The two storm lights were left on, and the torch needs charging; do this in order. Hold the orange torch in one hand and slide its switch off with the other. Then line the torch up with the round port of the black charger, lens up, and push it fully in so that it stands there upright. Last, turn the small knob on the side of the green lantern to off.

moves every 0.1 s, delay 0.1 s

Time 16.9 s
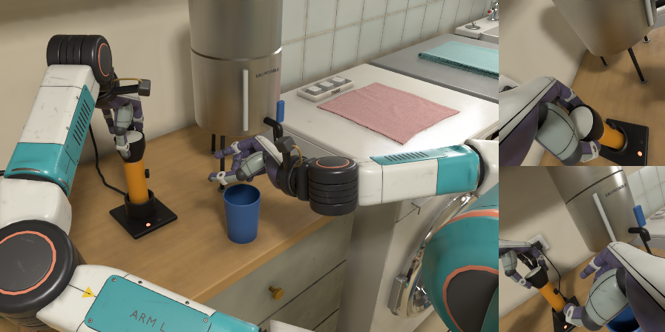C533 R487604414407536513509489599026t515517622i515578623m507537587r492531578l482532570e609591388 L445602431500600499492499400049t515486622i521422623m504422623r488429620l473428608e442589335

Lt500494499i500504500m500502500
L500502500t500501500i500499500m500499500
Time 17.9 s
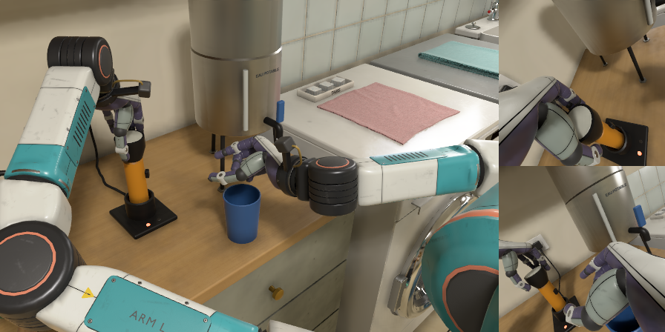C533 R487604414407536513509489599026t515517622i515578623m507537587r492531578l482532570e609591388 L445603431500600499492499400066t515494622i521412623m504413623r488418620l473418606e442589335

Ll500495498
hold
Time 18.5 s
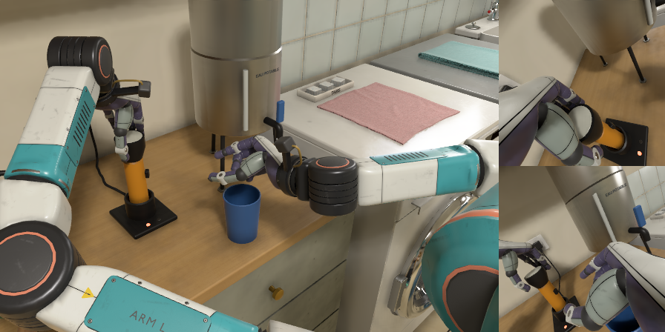C533 R487604414407536513509489599026t515517622i515578623m507537587r492531578l482532570e609591388 L445602431500600499492499400067t515494622i521412623m504412623r488412620l473411604e442589335

L500492500
L501485499
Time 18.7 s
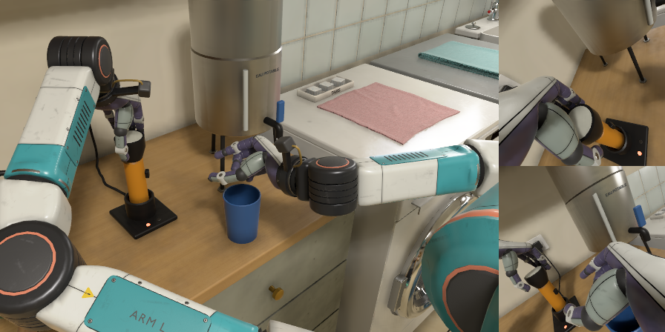C533 R487604414407536513509489599026t515517622i515578623m507537587r492531578l482532570e609591388 L445602432500600499492499400067t515494622i521412623m504412623r488412620l473411604e442589335

L501478499
L500475499
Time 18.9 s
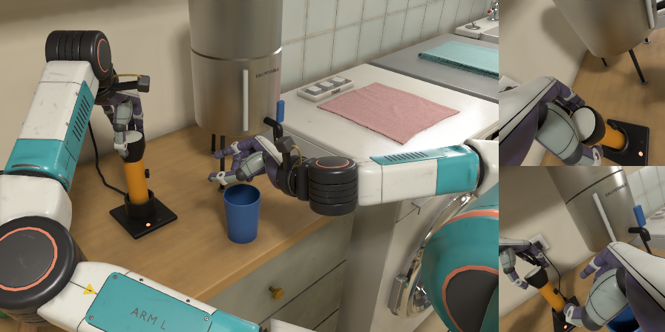C533 R487604414407536513509489599026t515517622i515578623m507537587r492531578l482532570e609591388 L445598431500600499492499400067t515494622i521412623m504412623r488412620l473411604e443586336

L500478500
L500484500
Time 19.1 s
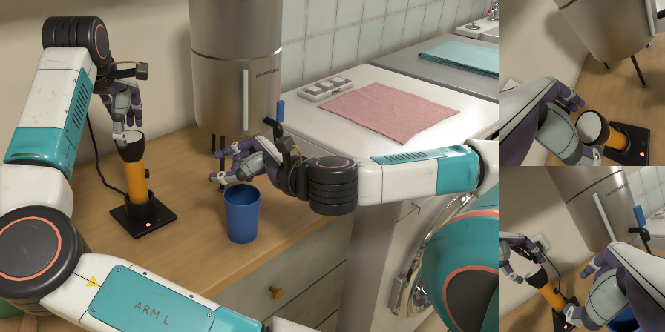C533 R487603414407536513509489599026t515517622i515578623m507537587r492531578l482532570e609591388 L445593431500600499492499400067t515494622i521412623m504412623r488412620l473411604e444583337

L500492500
L500497499
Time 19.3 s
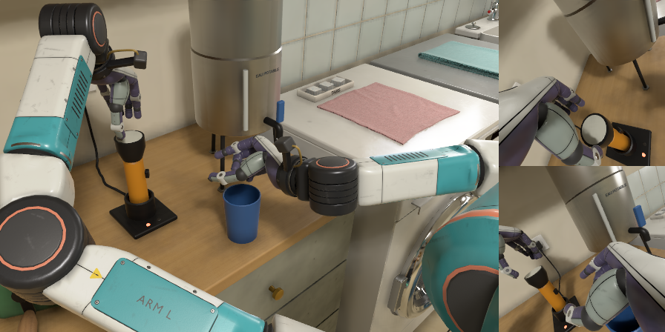C533 R487604414407536513509489599026t515517622i515578623m507537587r492531578l482532570e609591388 L445590432500600499492499400067t515494622i521412623m504412623r488412620l473411604e445582338

hold
hold
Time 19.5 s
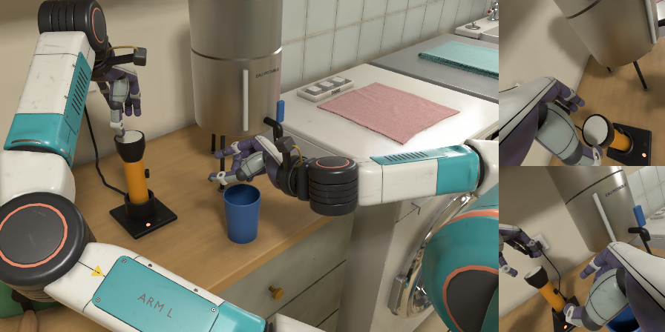C533 R487604414407536513509489599026t515517622i515578623m507537587r492531578l482532570e609591388 L445590431500600499492499400067t515494622i521412623m504412623r488412620l473411604e445582338

Li500499500
Lt500501500i499497500m500505499r500501500
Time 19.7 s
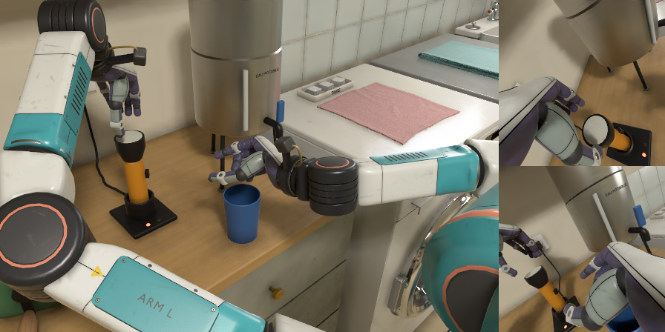C533 R487604414407536513509489599026t515517622i515578623m507537587r492531578l482532570e609591388 L445590431500600499492499400067t515494622i521412623m504412623r488412620l473411604e445582338

Lt500506500i497492498m500517497r500513499l500505501
Lt500512500i495488497m501535484r501534489l503527501
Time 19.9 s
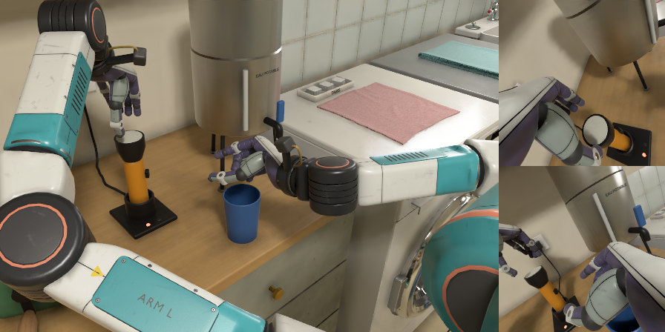C533 R487604414407536513509489599026t515517622i515578623m507537587r492531578l482532570e609591388 L445590431500600499492499400067t515494622i521411623m504414622r488412620l473411604e445582338

Lt500515499i495488496m502542474r502547473l507546488
Li497491497m502532474r503541466l508548470
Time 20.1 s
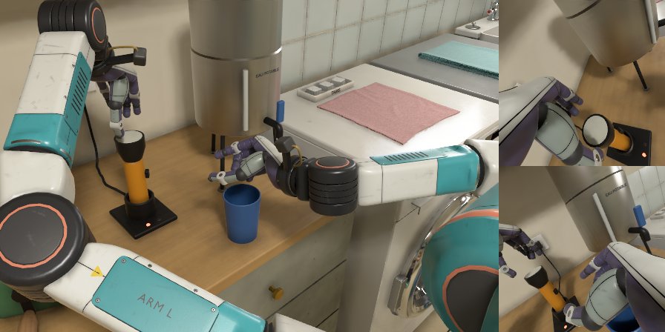C533 R487604414407536513509489599026t515517622i515578623m507537587r492531578l482532570e609591388 L445590431500600499492499400067t514501623i518403621m504437615r488434615l474426607e445582338

Lm501517482r502525469l504531469
Lm501506492l503512480
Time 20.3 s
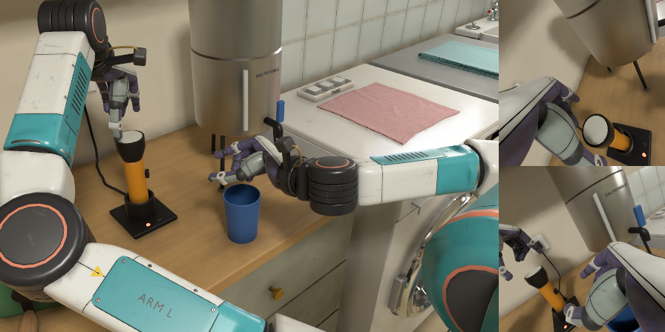C533 R487604414407536513509489599026t515517622i515578623m507537587r492531578l482532570e609591388 L445590431500600499492499400066t514509622i516397619m505458597r490462592l478462588e445582338

Lm501504492r501504491l503503489
R501499499 L500499499t501497500i500502500
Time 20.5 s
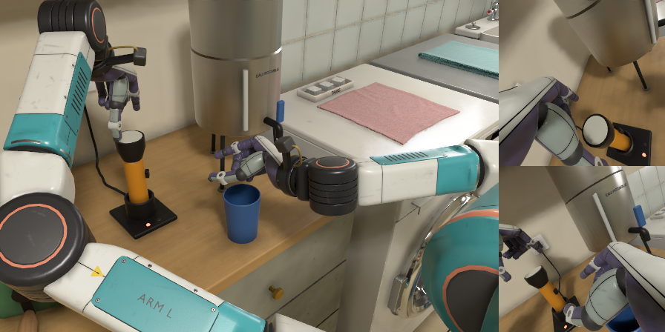C533 R487604414407536513509489599026t515517622i515578623m507537587r492531578l482532570e609591388 L445590431500600499492499400066t514510622i516396619m506461592r491468581l480467576e445582338

R508499500e508496500 L499497494497501502500t501493500i500505501
R516499500 L498494487494501504500t500490500i499507502
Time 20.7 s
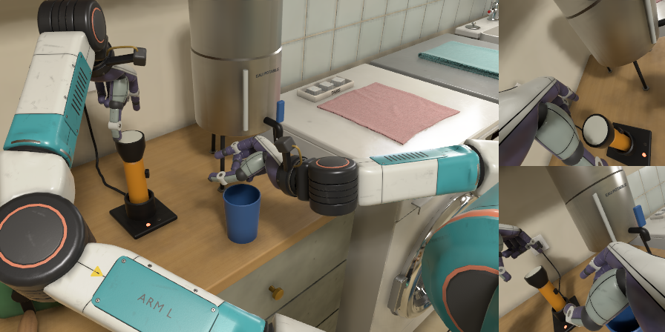C533 R487604413407536512509489599026t515517622i515578623m507537587r492531578l482532570e611591388 L445590431500600498492498400063t515508622i516398619m506463588r491468579l481468572e445581338

R524499500 L497491480492501507500t500489500i500509502r500500499e502495501
R528500500 L496492475489501510500t500489500i500506502
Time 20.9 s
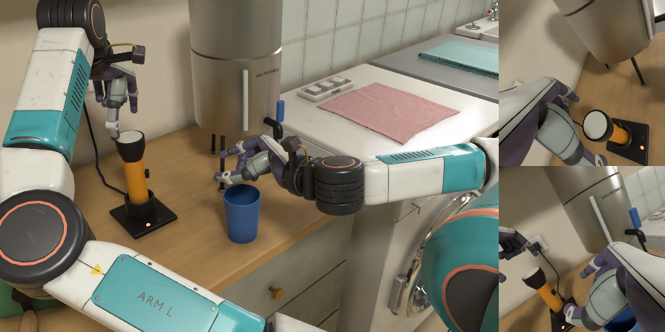C533 R491603414407536513509489599026t515517622i515578623m507537587r492531578l482532570e616590388 L444588427496600493491493401054t515502622i515402620m507463587r491468579l481468571e445580337

R524500500 L495495474486501511500t500489500i500505501
R517499500 L495497473486501511500t500489500i500504501
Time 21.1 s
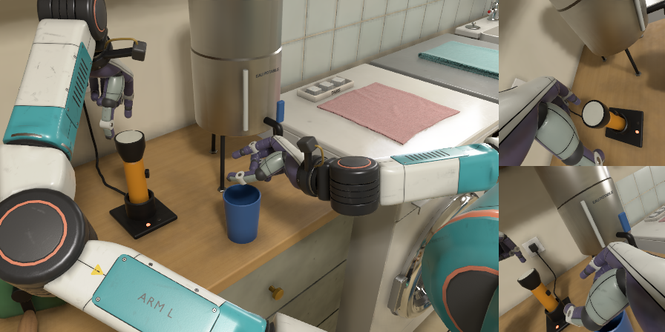C533 R498603414407536513509489599026t515517622i515578623m507537587r492531578l482532570e621591388 L442587422488598484492483402046t515495622i515406621m507463587r491468578l481468571e446579337

R508499500 L494502474486501512500i500507501
L493507475485502512500t500494500i500507501
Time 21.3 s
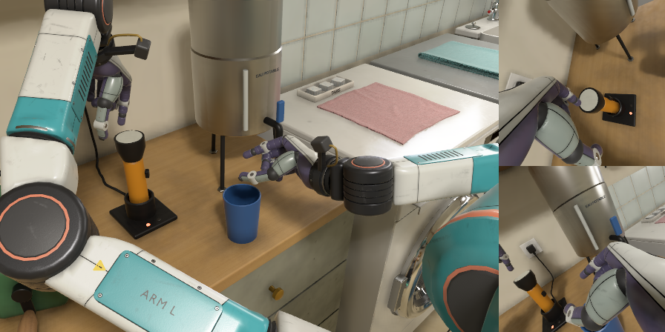C533 R501603414407536513509489599026t515517622i515578623m507537587r492531578l482532570e623591388 L441587415480595475493473404038t515489622i515409622m507463587r491468578l481468571e446578337

L494512477485502511500t500496500i500508501
L495517479486502511500t500497500i500509501
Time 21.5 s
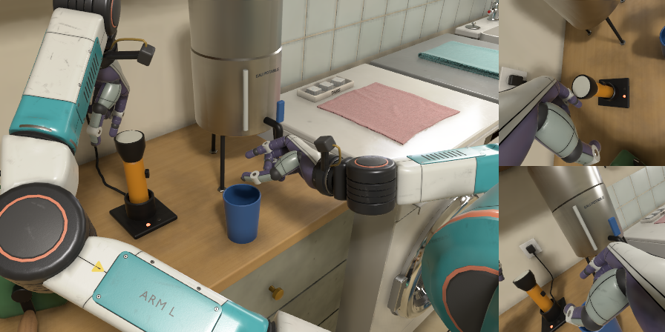C533 R501603414407536513509489599026t515517622i515578623m507537587r492531578l482532570e623591388 L439589410471589465494461408032t515486622i515414622m507463587r491468578l481468571e446578336

L495521481486501512500t500505500i500509500m500501499l501500499e497502494
R501500499 L495525482485501512500t500498500i500514500m500501497r500501497l501500497e498499492
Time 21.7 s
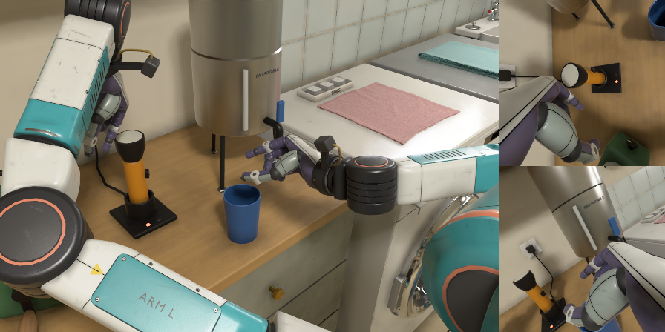C533 R501603414407536513509489599026t515517622i515578623m507537587r492531578l482532570e623591388 L438593405463582456497452412028t515484622i515419623m507463587r491468578l481468571e445579335

R501500499 L495529483486501511500t500504500i500502500m499500500r500500499l501500500e498500492
L495535485486502511500t500499500m500500501e498501494
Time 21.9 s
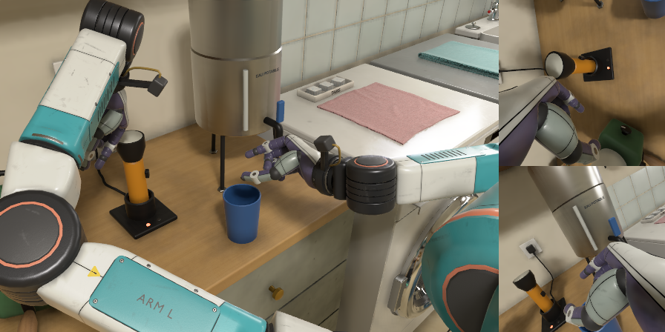C533 R501603414407536513509489599026t515517622i515578623m507537587r492531578l482532570e624591388 L436598401456573448501442418025t515486622i515426623m507464585r491469577l482468569e444579333

L494539486486502511500i500496500r500500501e499499496
L495542487486501511500t500497500i500497500e501495497
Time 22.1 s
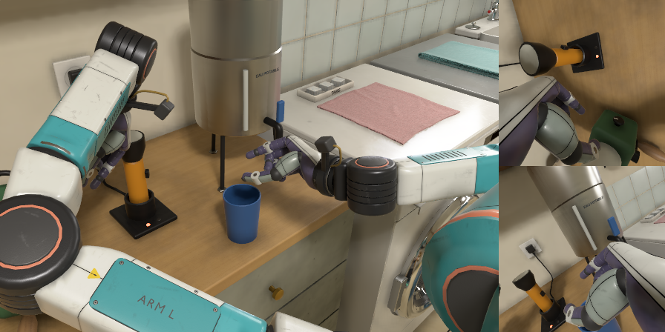C533 R501604414407536513509489599026t515517622i515578623m507537587r492531578l482532570e624591388 L434606397449563441505434425028t515486622i516424623m506464587r491468578l482468570e444579331

L496544490487501511500e505488501
L496542492489501509500e508484506
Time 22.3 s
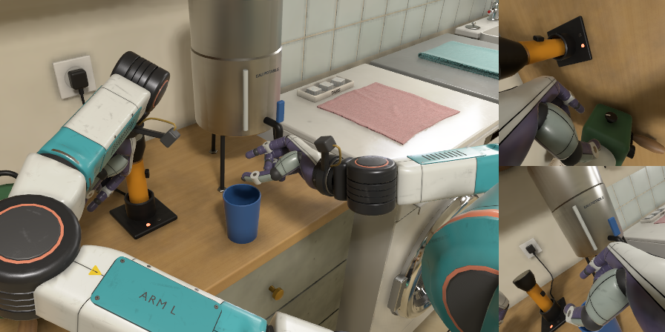C533 R501603414407536513509489599026t515517622i515578623m507537587r492531578l482532570e623591388 L433615395444552435511427432027t515485622i516423623m507464587r491469578l482468571e445577332

L497533494492501506500e508486507
L498522496495501504500e505494507
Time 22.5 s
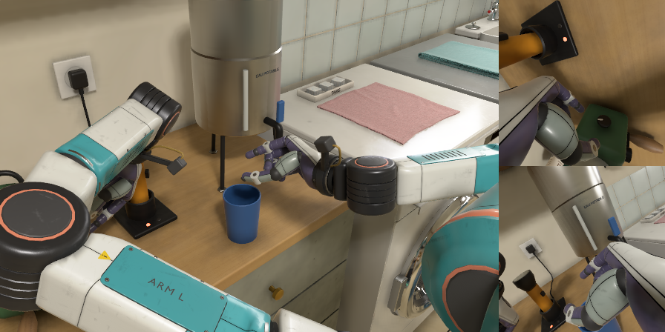C533 R501603414407536513509489599026t515517622i515578623m507537587r492531578l482532570e623591388 L432624393440542432515423438026t515484622i516422623m507464587r491469578l482468571e447573333

L499511498497500502500
L500503499
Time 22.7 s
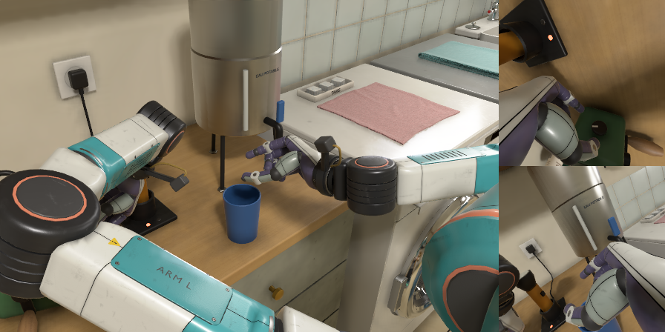C533 R501604414407536513509489599026t515517622i515578623m507537587r492531578l482532570e623591388 L432628392439538431517421441026t515484622i516422623m507464587r491469578l482468571e448573335

hold
hold
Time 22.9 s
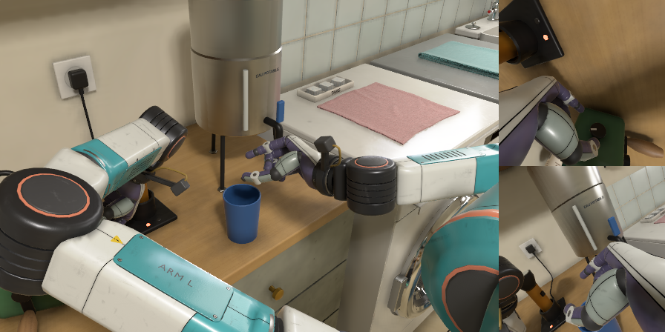C533 R501603414407536513509489599026t515517622i515578623m507537587r492531578l482532570e623591388 L432628392439538431517421441026t515484622i516422623m507464587r491469578l482468571e448573335

L496502496i500501500
L493504491t500496500i500505500e497500490
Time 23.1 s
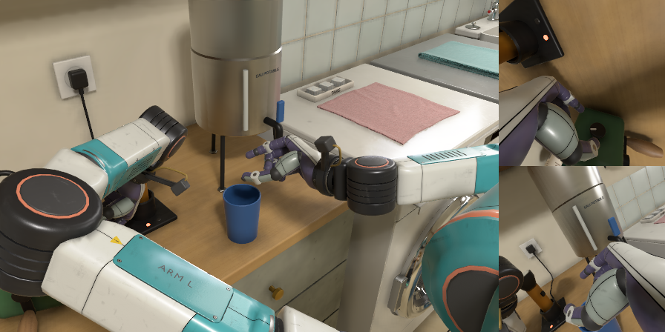C533 R501603414407536513509489599026t515517622i515578623m507537587r492531578l482532570e623591388 L432628392439538431517421441026t515484622i516422623m507464587r491469578l482468571e447574334

L491504489501500501500e499495489
L492503489i499503500e498498489
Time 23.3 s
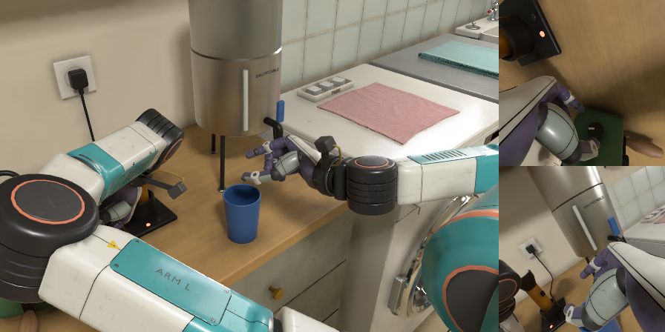C533 R501604414407536512509489599026t515517622i515578623m507537587r492531578l482532570e623591388 L430629390439538431517421441023t515482622i516424623m507464587r491469578l482468571e447573331

L492503490t500497500e496503490
L493503492t500497499i500505499m500500499r500500499l501499500
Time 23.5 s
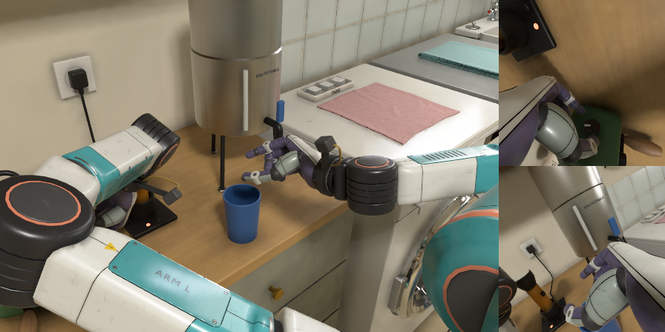C533 R501604414407536513509489599026t515517622i515578623m507537587r492531578l482532570e624591388 L428630387439538431518422441020t515480622i515426623m507464587r491469578l482468571e446573329

L497501496t500499500i500501500r500500499l500499500
Lr500500499
